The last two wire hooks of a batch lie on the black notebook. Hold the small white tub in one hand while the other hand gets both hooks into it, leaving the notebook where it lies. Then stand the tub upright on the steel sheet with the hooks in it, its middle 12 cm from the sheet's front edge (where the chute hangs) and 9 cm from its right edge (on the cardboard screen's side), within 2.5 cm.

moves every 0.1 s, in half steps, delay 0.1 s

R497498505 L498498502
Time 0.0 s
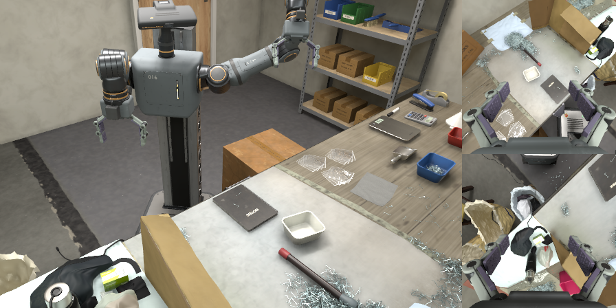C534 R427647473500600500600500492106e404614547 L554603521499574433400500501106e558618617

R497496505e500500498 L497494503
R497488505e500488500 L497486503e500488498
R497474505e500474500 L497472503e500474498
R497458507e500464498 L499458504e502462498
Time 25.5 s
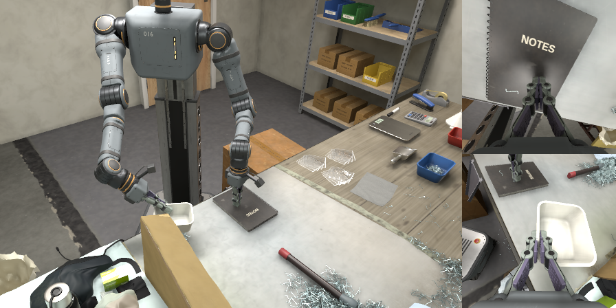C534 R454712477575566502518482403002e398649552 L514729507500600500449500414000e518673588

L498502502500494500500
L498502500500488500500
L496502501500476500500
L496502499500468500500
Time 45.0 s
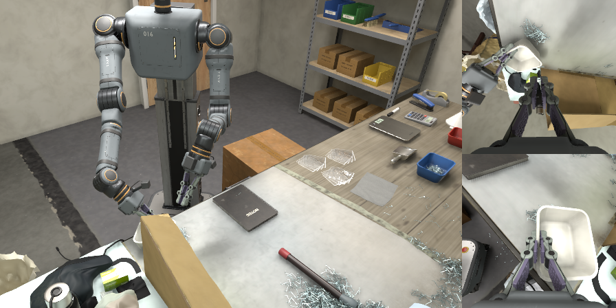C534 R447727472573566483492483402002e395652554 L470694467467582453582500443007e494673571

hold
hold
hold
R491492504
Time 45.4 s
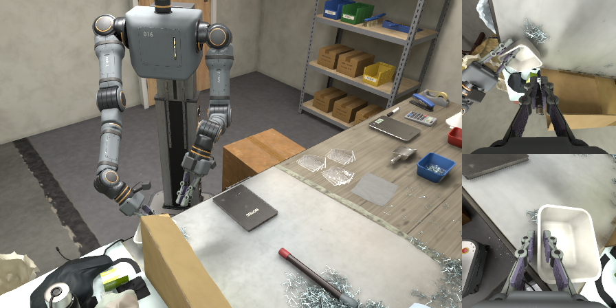C534 R448728473574566483492483402017e395652554 L470694467467582453582501443007e494673571

R481490506
R475490505
R475492507
R483494506
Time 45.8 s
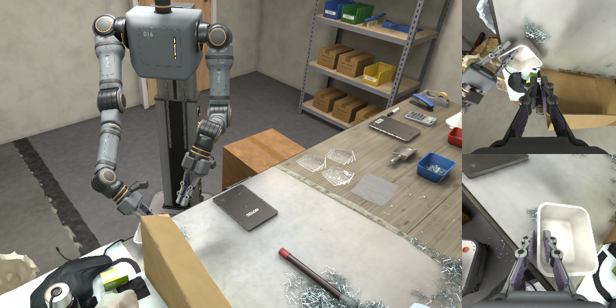C534 R444727473574566483492483402017e393655557 L470694467467582453582501443007e494673571

hold
hold
R499496504500500500483
R499496504
hold
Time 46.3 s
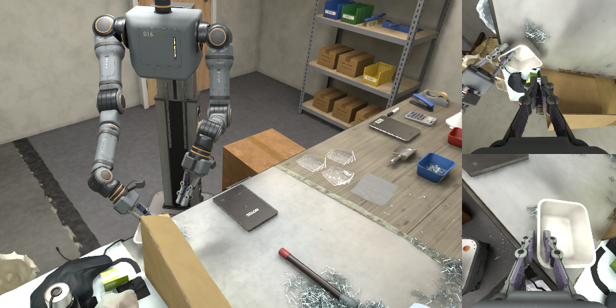C534 R443726473574566483492483402017e393656557 L470694467467582453582501443007e494673571

hold
hold
hold
hold
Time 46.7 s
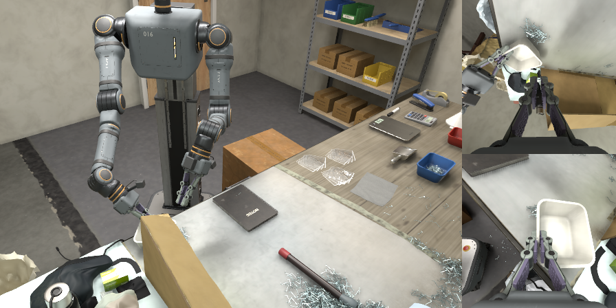C534 R443726473573566483492484402002e393656557 L470694467467582453582500443007e494673571

hold
hold
hold
hold
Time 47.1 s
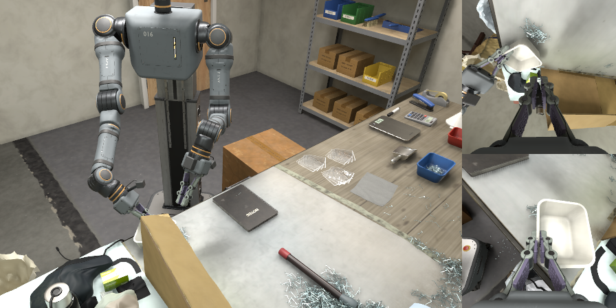C534 R443726473573566483492484402002e393656557 L470694467467582453582500443007e494673571

hold
hold
R499494504
hold
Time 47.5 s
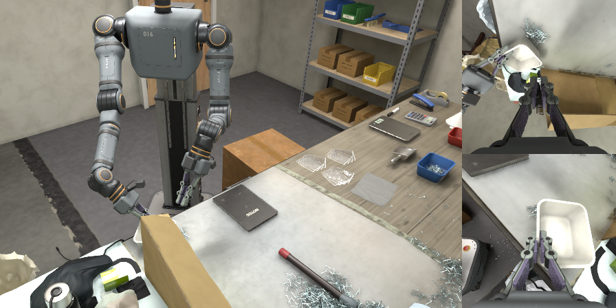C534 R443726473574566483492484402002e393656557 L470694467467582453582500443007e494673571

hold
hold
R503480505
R506462507
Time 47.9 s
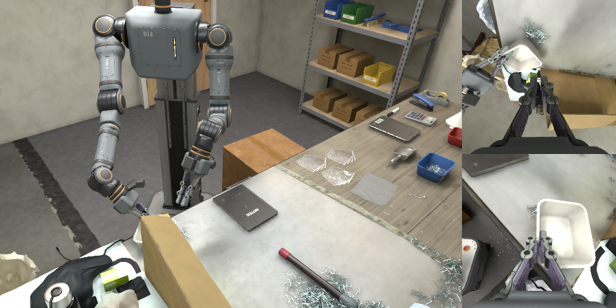C534 R443726473573566483492484402002e393657558 L470694467467582453582500443007e494673571

R519442510498490500500
R532438516498478500500
R545446517500470500500
R547460517500466498500
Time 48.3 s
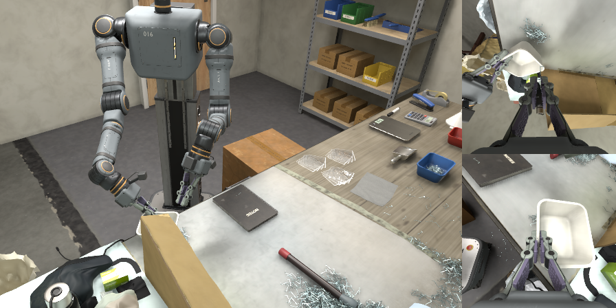C534 R447716475574566489500483402002e397657559 L470693467467582453582500443007e494673571

R535474513500472498500
R523482511498480500500
R512488508498490500500
hold
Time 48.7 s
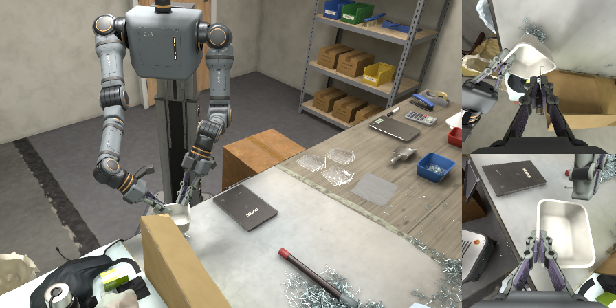C534 R454712476575566501517482403002e398650553 L470694467467582453582501443007e494673571

hold
hold
hold
hold
L487502507
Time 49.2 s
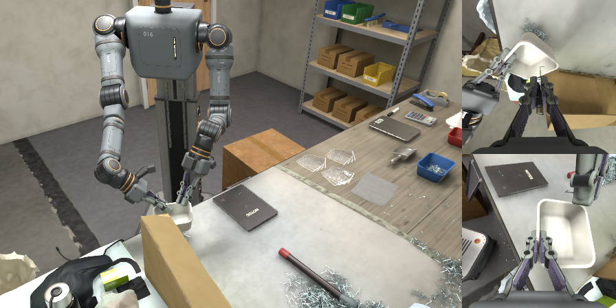C534 R454712476575566502518482403002e398649553 L470694467467582453582501443007e494673571

L477508509498500498500
L470524504
L473538498
L478548492
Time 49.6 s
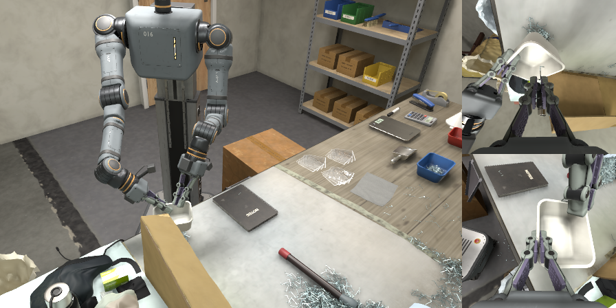C534 R454712477575566502518482403002e398649553 L465698467468582453582500443007e490674572

R499498504 L485552487
L489552486
L489550486
L490542490
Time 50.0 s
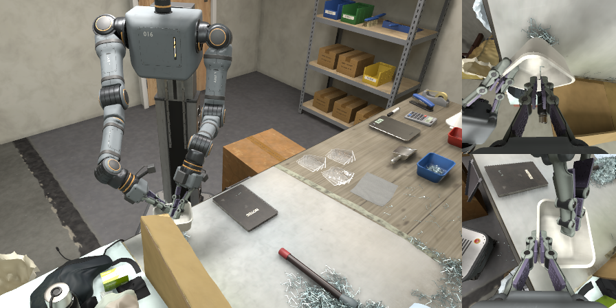C534 R454712476575566502518482403002e398649553 L463709464468582453582500443007e487673572

L492532493
L495516497
hold
hold
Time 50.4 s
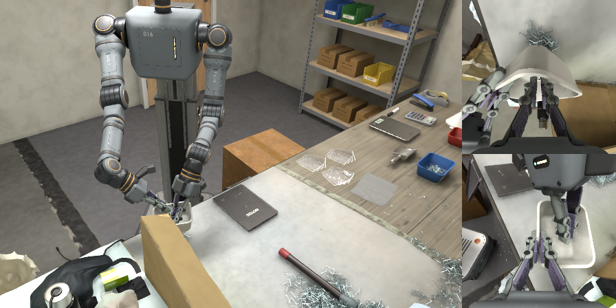C534 R454712477575566502518482403002e398649553 L462713463468582453582499443007e487673571

hold
hold
L498498502500500500517
hold
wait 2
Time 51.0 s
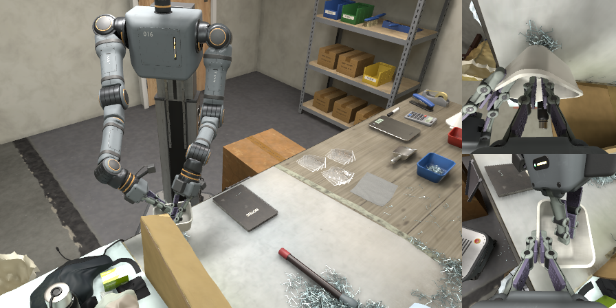C534 R454712476575566502518482403002e398649553 L462713463468582453582500443018e487673571

hold
L500498502
L500496502
L503482505
L506462511
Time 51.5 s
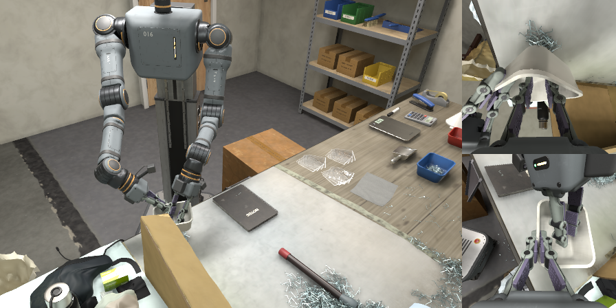C534 R454712476575566502518482403002e398649553 L462711463468582453582499443024e487673571

L510436520
L518420529500502500497
L535418540503504497500
L554430550507504494493
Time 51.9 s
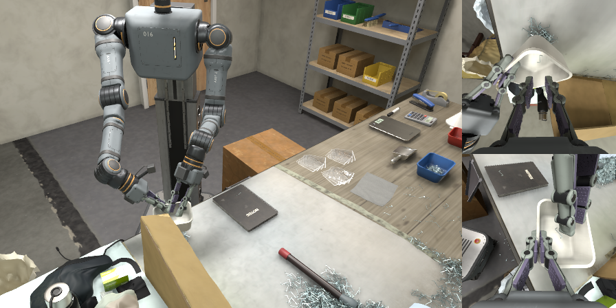C534 R454712477575566502518482403002e398649553 L467697469468583454582499442019e490674573

L574460560512506489500
L586492567516510486495
L591516572519512484500
R499496504 L586532578521514481497
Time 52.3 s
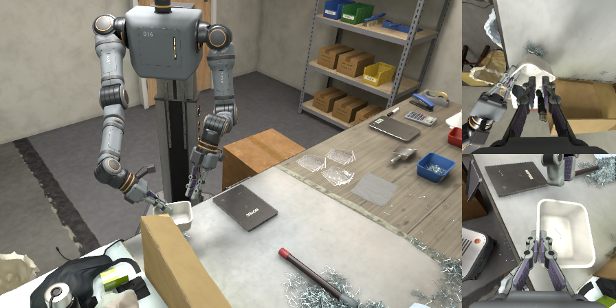C534 R454712477575566502518482403002e398649553 L483696482473589464578498438010e505674577

L577542582522516479500
L569552583524520478500
L565556584524520478500
L566558586524520477500
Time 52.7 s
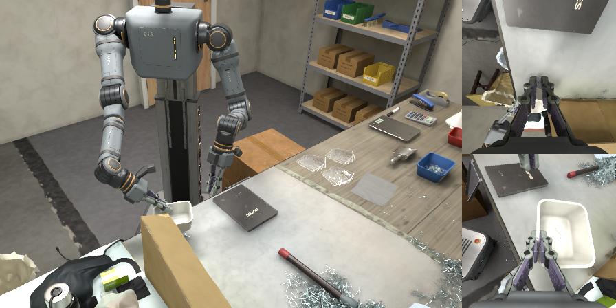C534 R454712477575566502518482403002e398649553 L496706497483596480570497428009e517673585

L566558586524520477500
L563556585522520477491
L560554579520518479500
L552550573519516482500
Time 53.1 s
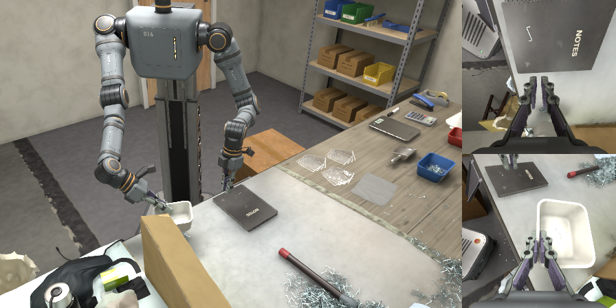C534 R454712477575566502518482403002e398649553 L507716511494600493561498421001e524672594

L543546558514510487500
L532540546509506492500
L524532534
L518524527
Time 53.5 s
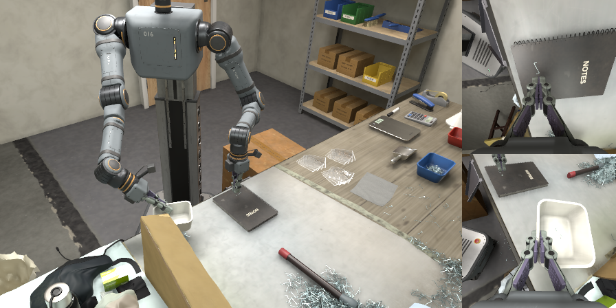C534 R454712477575566502518482403002e398649553 L514725521499600500556500417000e528670600

L510514516
hold
L498498502
hold
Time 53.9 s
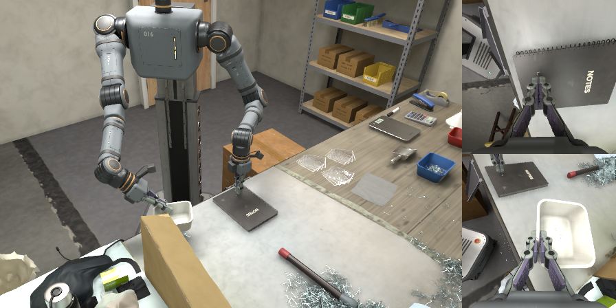C534 R454712477575566502518482403002e398649553 L515726522500600500556500417000e530669602

hold
hold
L513500512500496500500
L527502521500490500500
L534506525500488498500
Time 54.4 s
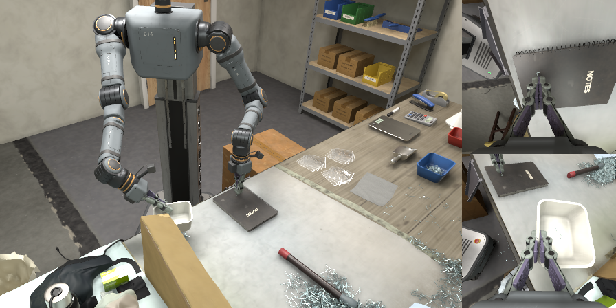C534 R454712477575566502518482403002e398649553 L517727524500600500559501419000e533667604

L532510524500490498500
L520508516
hold
hold
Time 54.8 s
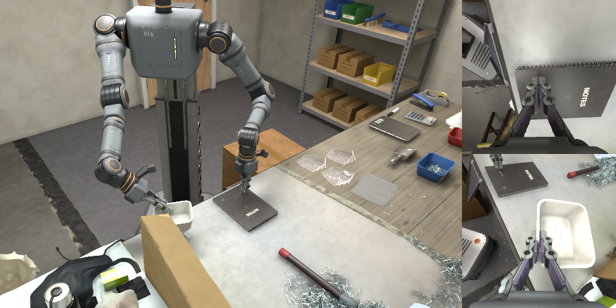C534 R454712477575566502518482403002e398649553 L522728527500600500562500422000e538663606

hold
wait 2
L498498502
L498500502498500502500
L498504502
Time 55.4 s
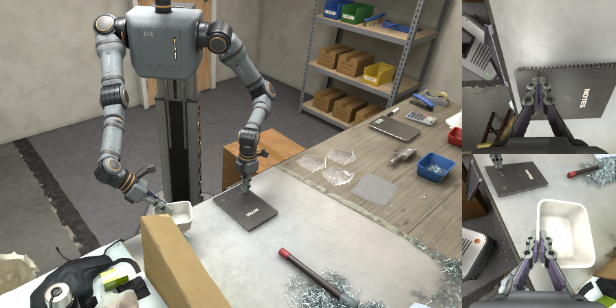C534 R454712477575566502518482403002e398649553 L522728526500600500562500422000e538663606

L498504502
L498504502
L498498502
hold
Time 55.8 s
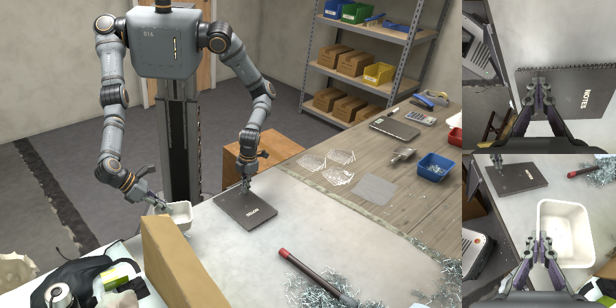C534 R454712477575566502518482403002e398649553 L522729527499600500562500422000e538663606

hold
hold
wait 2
L498498502502500498500
L498496500
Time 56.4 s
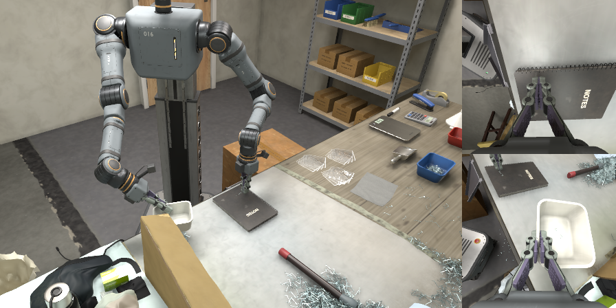C534 R454712477575566502518482403002e398649553 L522729527500600500562500422000e538663606

L493496497
L487496495
L484498491
L483498489500502498500
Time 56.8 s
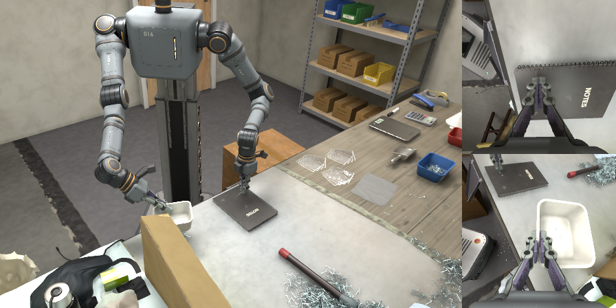C534 R454712477575566502518482403002e398649553 L520729525500600500562500422000e535666605

L483498489
L484498491500502500500
L486498491500504500500
L483498489
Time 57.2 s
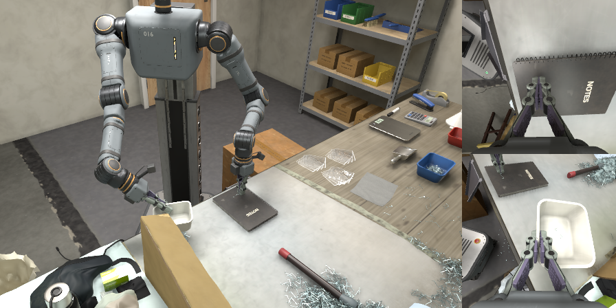C534 R454712477575566502518482403002e398649553 L517729523501600501560500420000e530669603

L484496491
L483496489498502500500
L483498489498504500500
L484498491
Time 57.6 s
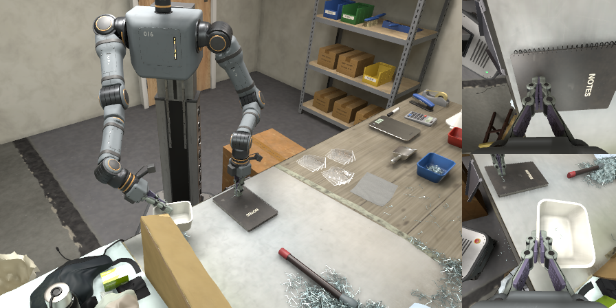C534 R454712477575566502518482403002e398649553 L514729520500600500559500419000e526671601

L484498491500504500500
L484498491
L484498491
L483496489500502500500
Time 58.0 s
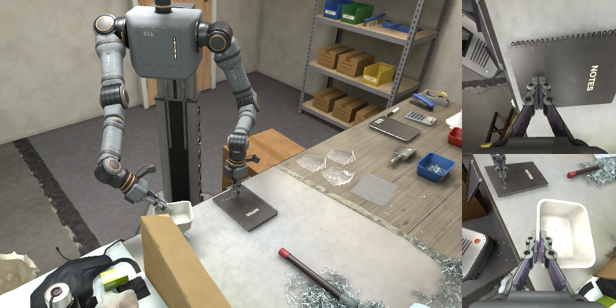C534 R454712477575566502518482403002e398649553 L511729518500600500558500418000e522673599

L483496489500504500500
L484498491
L484498493
L486498493498502498500
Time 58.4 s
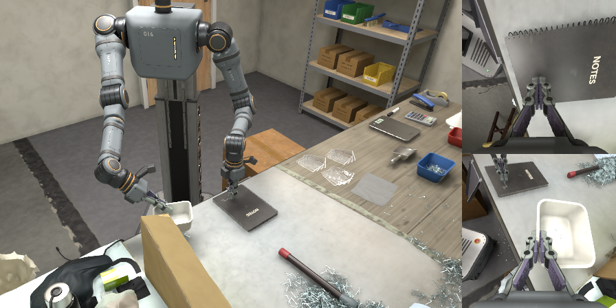C534 R454712477575566502518482403002e398649553 L509729516500600501556501417000e518675597

L489496494
hold
hold
L498498502
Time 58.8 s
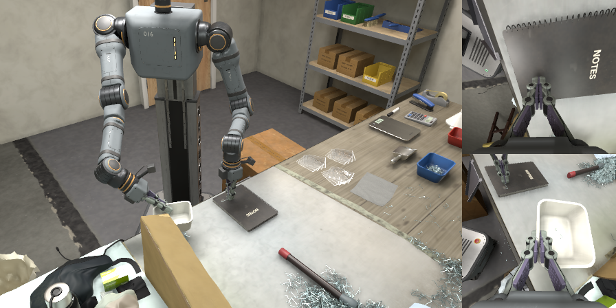C534 R454712477575566502518482403002e398649553 L508729515501600500556499417000e516675596

hold
L496498501500502500500
L491500498500502502500
L487500495500502502500
L484498491500502502500
L484498491500504500500
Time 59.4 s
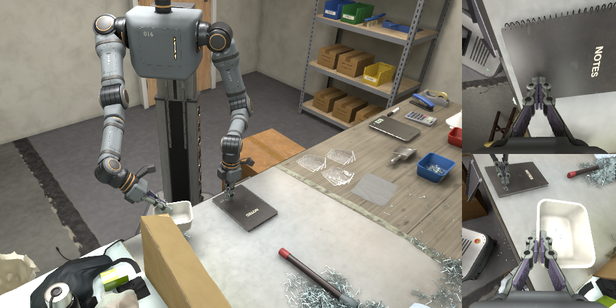C534 R454712477575566502518482403002e398649553 L505729514499600500554501416000e514676595

L484498491
L482498494
L484498493500502500500
L487498495
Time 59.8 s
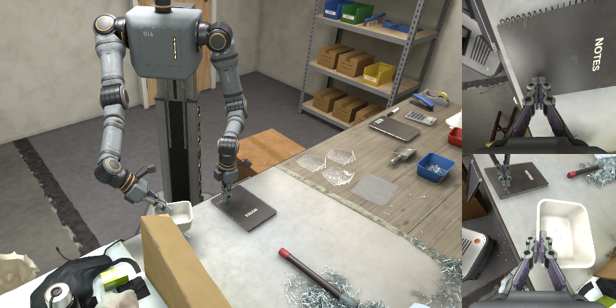C534 R454712477575566502518482403002e398649553 L503729512500600500553501415000e510677593

hold
L498494500
L500490502
L494486499500498500511
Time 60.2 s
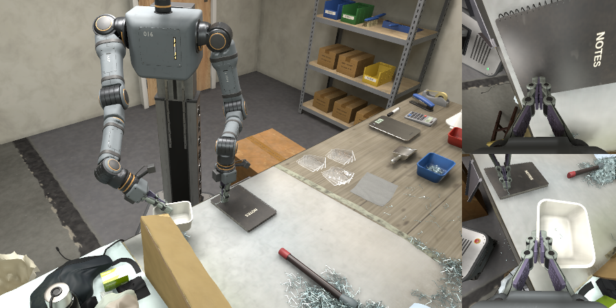C534 R454712477575566502518482403002e398649553 L502728512499600500553501415000e510677593

L482486492500496500500
L468488482500490500523
L458494476500482500500
L458498476500480498512
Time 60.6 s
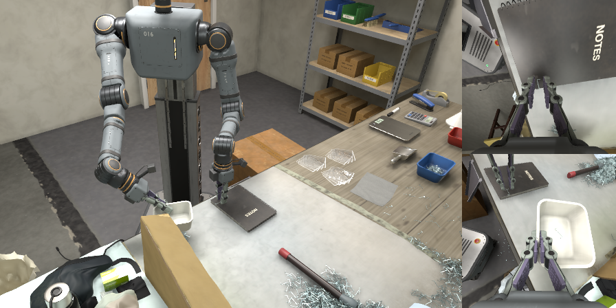C534 R454712477575566502518482403002e398649553 L496727508499600501560501420024e504677589

L465498481500482498500
L478498491500488500500
hold
hold
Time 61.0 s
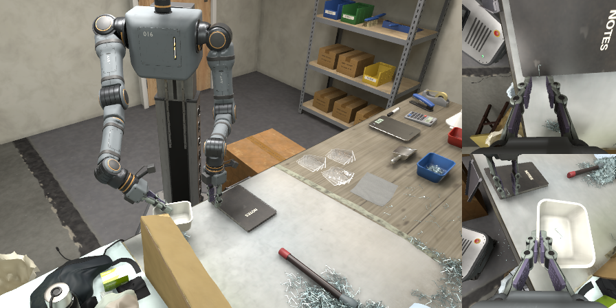C534 R454712477575566502518482403002e398649553 L492727506500600501565501424028e499678586

hold
hold
hold
L510498508498504498492
L522498518498508498479
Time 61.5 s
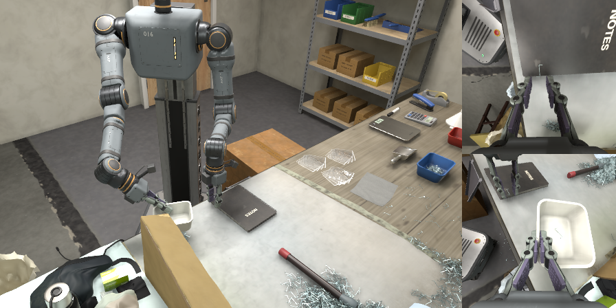C534 R454712477575566502518482403002e398649553 L493727506500600500564500423027e499678587

L537498529498512500500
L546498535500516500481
L542502532500514500500
L529506522500508498500
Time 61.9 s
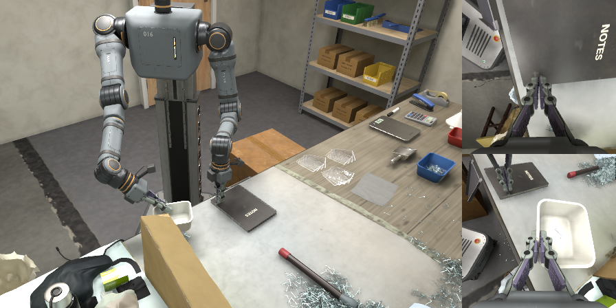C534 R454712477575566502518482403002e398649553 L500727511500600500558500419000e509677593

L515506511
hold
hold
hold
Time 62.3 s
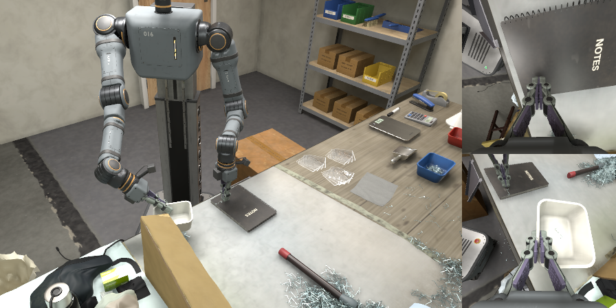C534 R454712477575566502518482403002e398649553 L503728513500600499556499417000e511677594

hold
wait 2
L498498502500502500500
L498500502500502502500
L501502504
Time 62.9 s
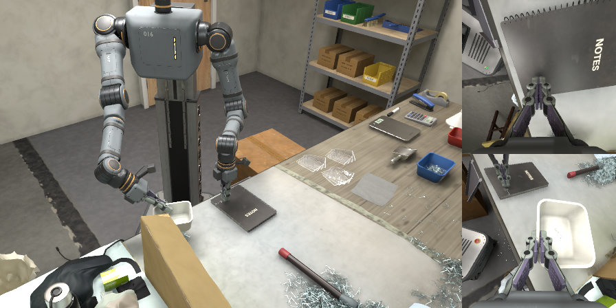C534 R454712477575566502518482403002e398649553 L503728513500600500556500417000e511677594

L500504502
L498504502
L497504503
L498498502
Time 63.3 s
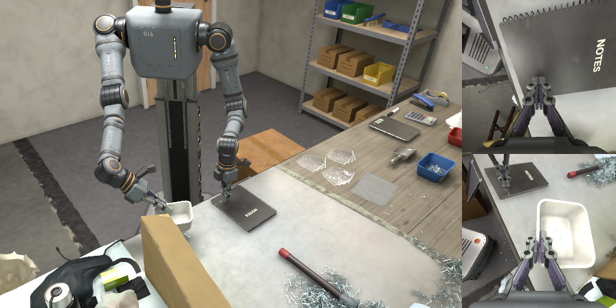C534 R454712477575566502518482403002e398649553 L503729513500600500556500417000e511677594

hold
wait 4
L496498501
L494496501502500498500
L491496498
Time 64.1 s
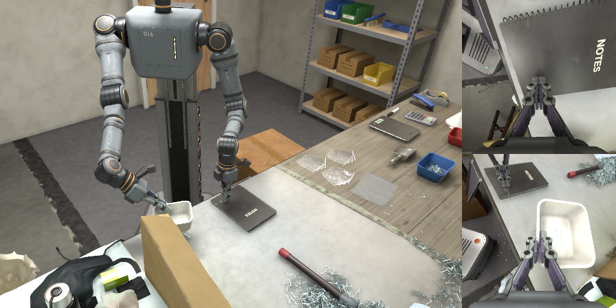C534 R454712477575566502518482403002e398649553 L503729513500600500556500417000e510677594

L489496494
L486498493
L487498495
L491498498
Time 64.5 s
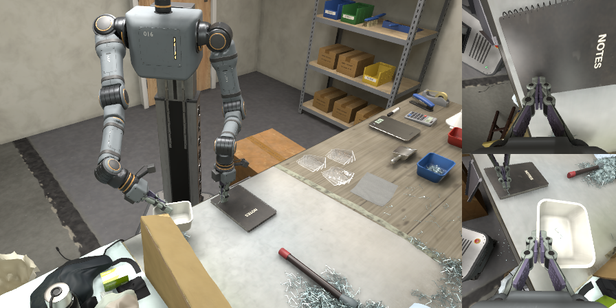C534 R454712477575566502518482403002e398649553 L500729512500600501556500417000e508677592

hold
L498492502
L498488502500500500505
L489486496500498500500
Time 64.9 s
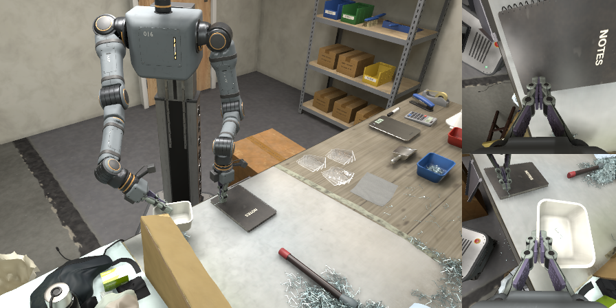C534 R454712477575566502518482403002e398649553 L500728511501600501556500417000e507677592

L476486485500494500523
L462490477498484500500
L458496474500478500515
L462498477500480500500
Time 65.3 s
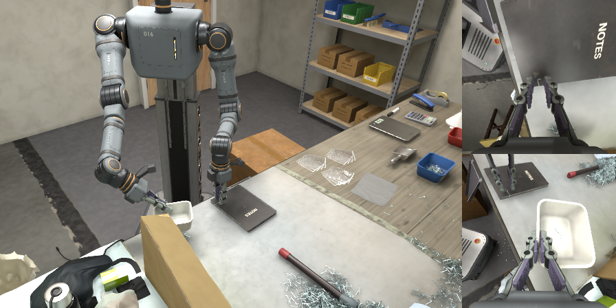C534 R454712477575566502518482403002e398649553 L494727507500600500563500422028e501678588

L472498484500484500500
L484498493
hold
hold
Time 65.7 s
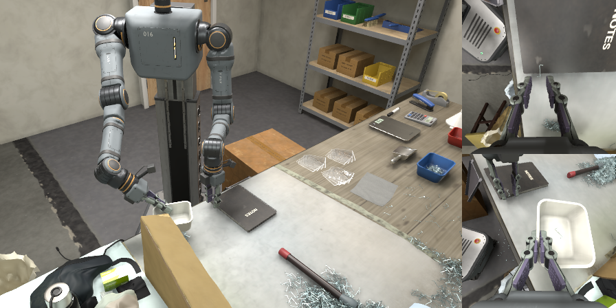C534 R454712477575566502518482403002e398649553 L491727505500600501568500427028e497678586

hold
hold
L500500502
L501504504498498500500
L501508504
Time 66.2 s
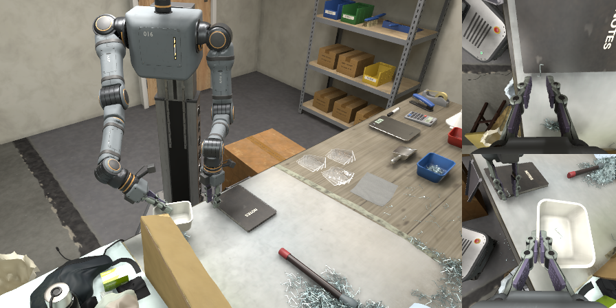C534 R454712477575566502518482403002e398649553 L491727505500600501568500427028e497678586

L500510502
L500510502
L498508502
L498508502
